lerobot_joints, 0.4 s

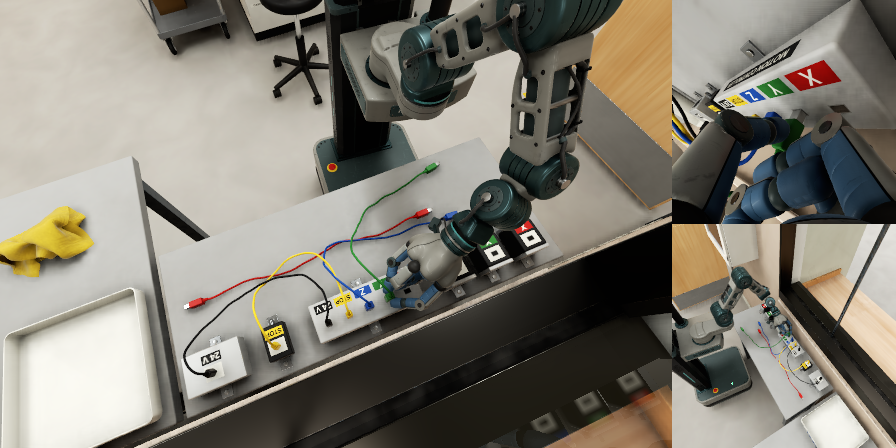R joints 1 -7 33 122 46 10 -18, 606 -198 76, 22 -69 -69, 97 22 9, 8, tips 0 -7 157, -17 0 122, 0 20 159, 23 0 93. Torso joints 518. Base. Camera 692 -316 717, -38 7 -92, 27 96 -4
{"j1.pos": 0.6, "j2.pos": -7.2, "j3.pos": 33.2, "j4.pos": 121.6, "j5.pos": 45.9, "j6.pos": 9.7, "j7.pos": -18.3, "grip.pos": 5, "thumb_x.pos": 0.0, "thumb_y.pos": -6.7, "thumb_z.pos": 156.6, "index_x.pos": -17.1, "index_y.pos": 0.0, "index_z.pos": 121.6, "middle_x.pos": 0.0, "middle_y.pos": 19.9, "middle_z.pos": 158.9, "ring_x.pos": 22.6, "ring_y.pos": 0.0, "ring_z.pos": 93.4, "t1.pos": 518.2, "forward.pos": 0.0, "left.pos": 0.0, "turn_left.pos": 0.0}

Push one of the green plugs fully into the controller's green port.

{"j1.pos": 0.8, "j2.pos": -7.2, "j3.pos": 34.1, "j4.pos": 121.5, "j5.pos": 45.7, "j6.pos": 9.1, "j7.pos": -17.9, "grip.pos": 0, "thumb_x.pos": 0.0, "thumb_y.pos": 10.4, "thumb_z.pos": 146.2, "index_x.pos": -24.2, "index_y.pos": 0.0, "index_z.pos": 106.7, "middle_x.pos": 0.0, "middle_y.pos": -4.9, "middle_z.pos": 145.4, "ring_x.pos": 23.5, "ring_y.pos": 0.0, "ring_z.pos": 98.1, "t1.pos": 518.1, "forward.pos": 0.0, "left.pos": 0.0, "turn_left.pos": 0.0}
